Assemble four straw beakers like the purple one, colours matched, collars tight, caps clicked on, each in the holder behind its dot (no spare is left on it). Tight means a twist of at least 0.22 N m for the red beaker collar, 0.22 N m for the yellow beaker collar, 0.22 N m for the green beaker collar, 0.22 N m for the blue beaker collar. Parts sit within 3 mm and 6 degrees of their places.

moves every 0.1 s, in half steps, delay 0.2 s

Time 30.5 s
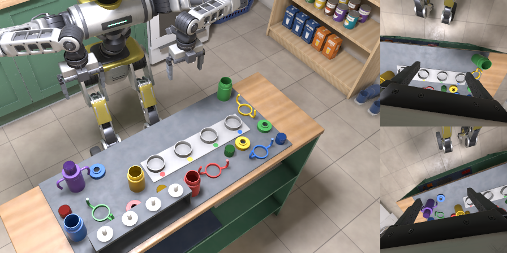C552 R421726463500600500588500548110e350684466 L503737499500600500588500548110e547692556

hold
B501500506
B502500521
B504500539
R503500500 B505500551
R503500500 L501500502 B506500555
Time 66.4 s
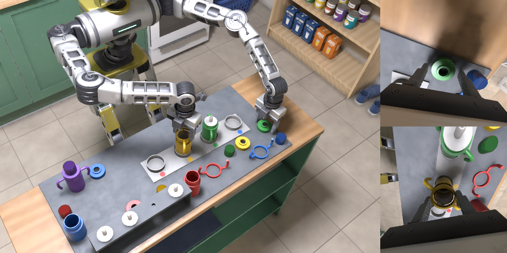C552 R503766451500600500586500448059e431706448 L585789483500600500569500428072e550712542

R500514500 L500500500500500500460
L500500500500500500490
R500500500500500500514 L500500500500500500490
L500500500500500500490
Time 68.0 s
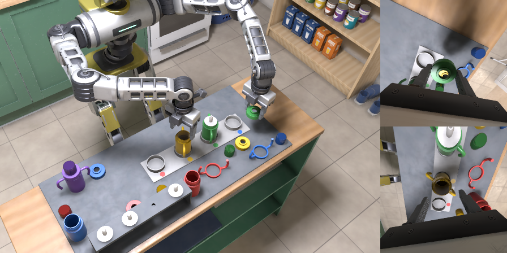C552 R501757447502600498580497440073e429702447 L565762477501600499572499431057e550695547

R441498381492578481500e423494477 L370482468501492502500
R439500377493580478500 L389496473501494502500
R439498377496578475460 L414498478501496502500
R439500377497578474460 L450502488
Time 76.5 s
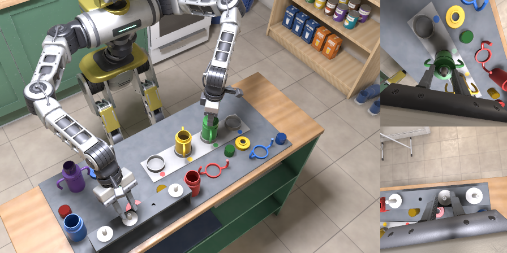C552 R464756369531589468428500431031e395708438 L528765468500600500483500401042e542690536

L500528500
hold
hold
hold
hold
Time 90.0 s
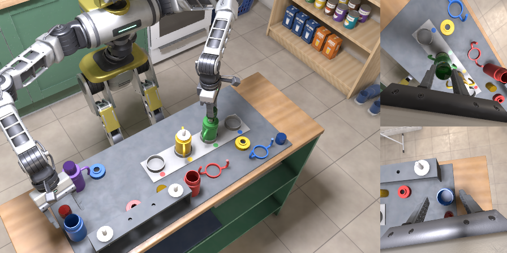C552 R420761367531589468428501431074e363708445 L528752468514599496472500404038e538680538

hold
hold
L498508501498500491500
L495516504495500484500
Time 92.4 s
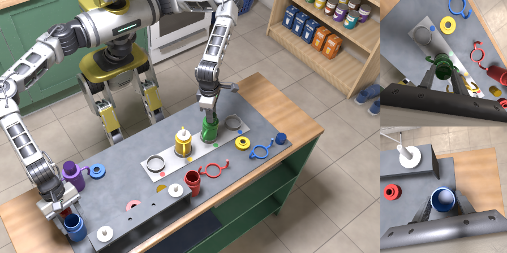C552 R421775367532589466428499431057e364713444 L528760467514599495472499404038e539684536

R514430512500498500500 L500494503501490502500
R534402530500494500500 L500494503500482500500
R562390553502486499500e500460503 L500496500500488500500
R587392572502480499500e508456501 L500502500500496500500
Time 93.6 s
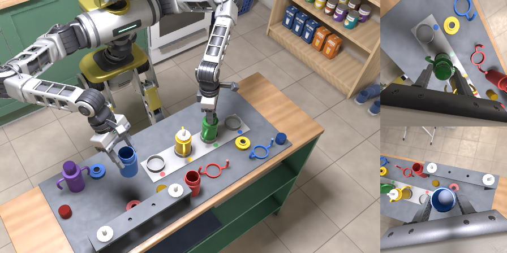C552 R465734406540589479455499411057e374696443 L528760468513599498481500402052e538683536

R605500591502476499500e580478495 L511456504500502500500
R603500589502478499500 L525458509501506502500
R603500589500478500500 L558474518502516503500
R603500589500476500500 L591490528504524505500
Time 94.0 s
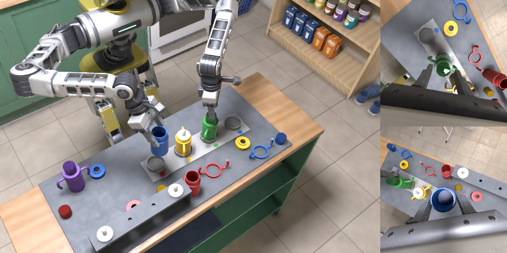C552 R488735426543589487472500404057e390692441 L530752468513599497479500402052e538680538

R605500591500476500500 L615496536505530506500
R603500589500476497500 L625494539505532506500
R603500589500478497500e601496535 L626496541505534506500
R603500589500478500500 L626496541505534506500
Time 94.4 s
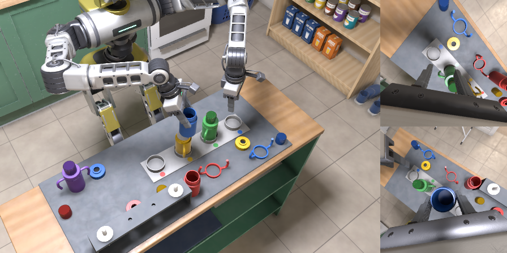C552 R511735446544589495490500401057e411690443 L551749475508600498461502408052e545683546

R603500589500476500500 L626494541504534505500
R601502589499476498500 L624494537502534506500
R599518587499478498500 L607496533502530506500
R596538583500478497500 L581496525502524503500
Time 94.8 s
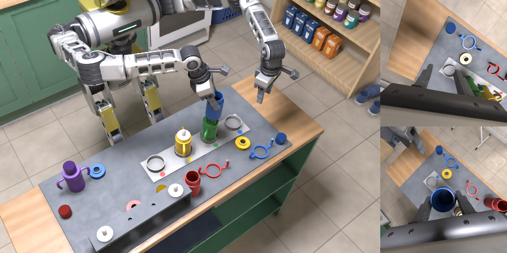C552 R533735467544590503508500400057e435691453 L579748485503600499439501421052e550690552

R576568565500482497500 L547498514500514500500
R552590543499490498500 L518498504500506500500
R526602520500496500500 L504498499
R508602504500498500500
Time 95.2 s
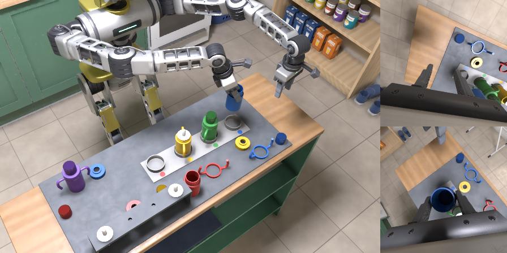C552 R551746484544589510522500403057e454699470 L594747490500600500428499430052e550696547

R499582496
R498556497
R499528498 L500500500
R500508500
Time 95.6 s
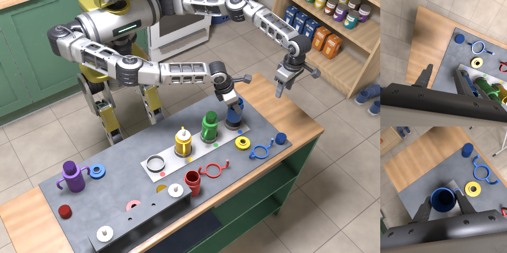C552 R554766485544589511524500403057e458710473 L594747490500600500428500431052e550696546

hold
R499500498
hold
hold
R502502499497500500500
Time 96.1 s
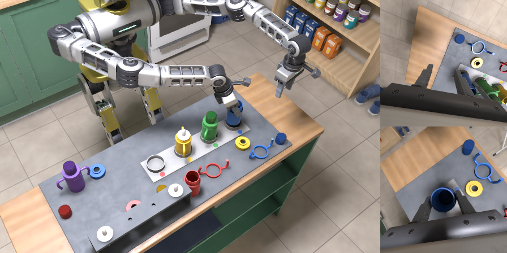C552 R554768485544589511524500403057e458712473 L594747490500600500428500431052e550696546

R502506496496500498500
R503514498
R500520497
R500522500
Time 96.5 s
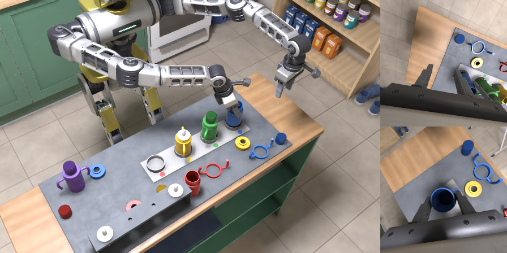C552 R554769485544589509524498403057e458713473 L594747490500600500428500431052e550696546

R499522498
R499514498
R500504497497500500500
hold
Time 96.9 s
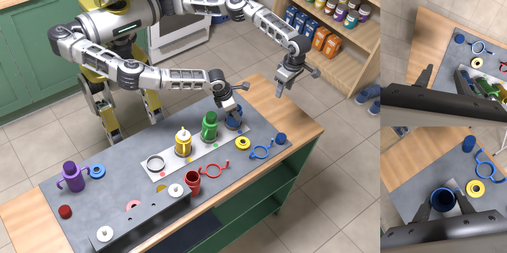C552 R554774485545589509524498403057e458715473 L594747490500600500428500431052e550696546

R500500500498500501513
hold
R500500500500500500500
hold
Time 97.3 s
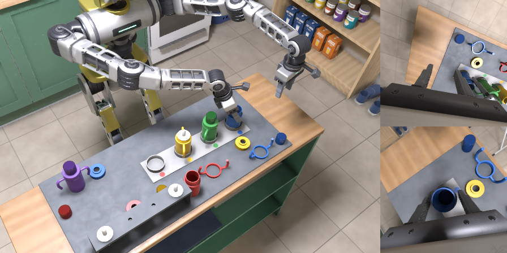C552 R554774485544589508524497403070e458715473 L594747489500600500428500431052e550696546

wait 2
R500496500
R500482500
R500460500
R500432500
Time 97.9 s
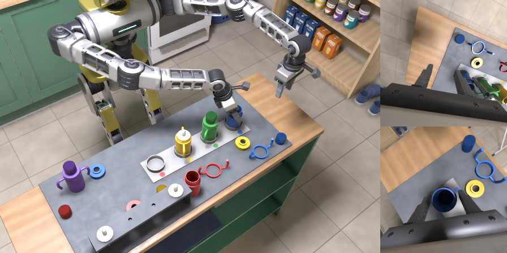C552 R554773484544589508524497403070e458715473 L594747490500600500428500431052e550696546

R495412497500502500500
R477420477502508503500
R457442455504514505500 L496500498
R436468428505522509500 L486506488
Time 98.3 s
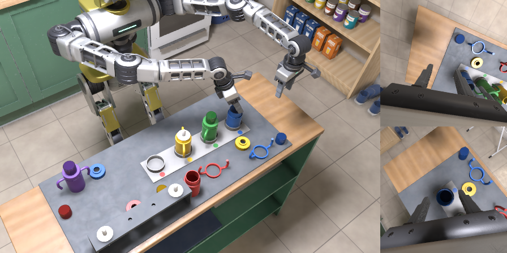C552 R554760484545589508523497403070e457708472 L594747490500600500428500431052e550696546

R418486409506530511500 L469514474
R408494399506534511500e422474434 L443524451
R404496397504534512500e423474444 L420534431500500500520
R405496399504534512500 L407544421
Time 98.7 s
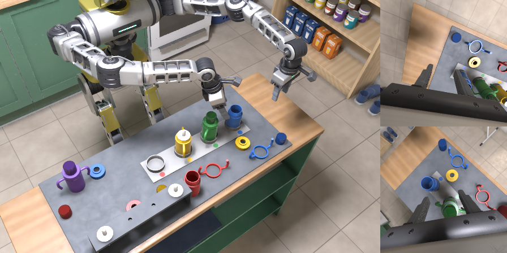C552 R538751466540592503503502400070e446700460 L589750485500600500428500431052e550696546

R405496399506534511500 L404554420e469510451
R407494398505534509500 L413572428
R407494398502534509500 L427590440
R408494399500536510500 L455600462
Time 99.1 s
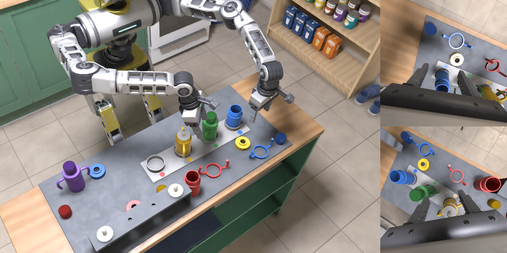C552 R520750446534594497480504402070e429696448 L572758470500600500428500431072e545698537

R406494401502536509500 L480594480499500498500
R405494399501534507500 L495566494
R407494398499534506500 L499536498
R410494403499534506500e455494495 L501514502
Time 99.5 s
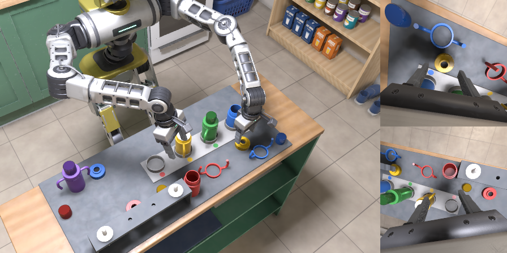C552 R497748421525596490451504413070e414695442 L561781461500600501428501431072e540708528

R417494410499532506500
R436494431498524504500
R460498455497516502500
R481498479
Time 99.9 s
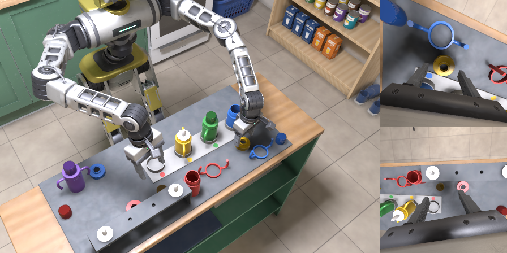C552 R478747400519597484431501427070e404694441 L561784461500600500428500431072e540711528

hold
R500500500
hold
hold
hold
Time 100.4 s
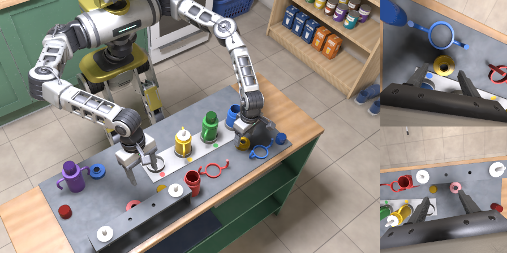C552 R474747396517597482428500431070e401694440 L561784461500600500428500431072e540711528

hold
R501502502
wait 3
L499510498
L499522498
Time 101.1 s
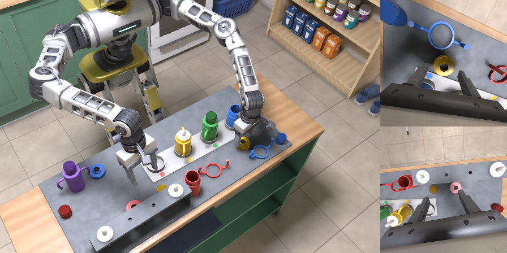C552 R474747396517597482428500430070e401695440 L561784461500600500428500431072e540711528

L499534498
L500536497500502500500
L500526497
L500512500500500500460
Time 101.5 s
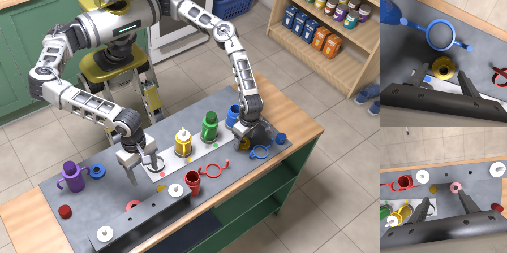C552 R474747396517597482428500430070e401695440 L561788461500600500428500431072e539714527

L501504502500500500460
L500502500500500500460
L500500500500500500490
L500500500500500500490
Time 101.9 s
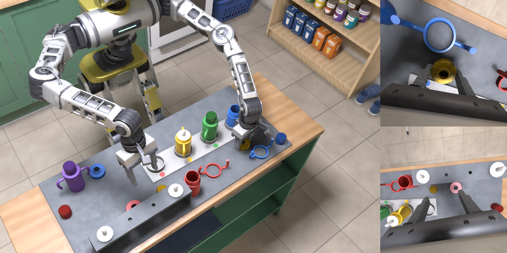C552 R474747396517597482428500430070e401695440 L561792460500600500427500431056e538716526

L500500500500500500490
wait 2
L500498500
L500482500
L500460500
L500430500
L493404498500494500500
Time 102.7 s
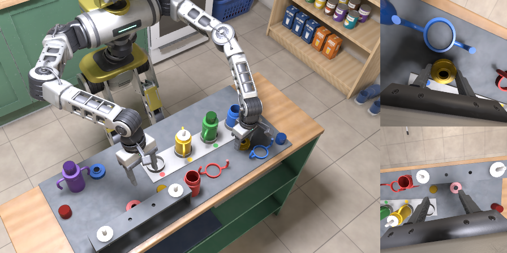C552 R474747396517597482428500430070e401695440 L561790460500600500427500431056e538715526

L471392495501476502500
L443394492501454502500
L413398487500432500500
L392404483500416500500e469424496
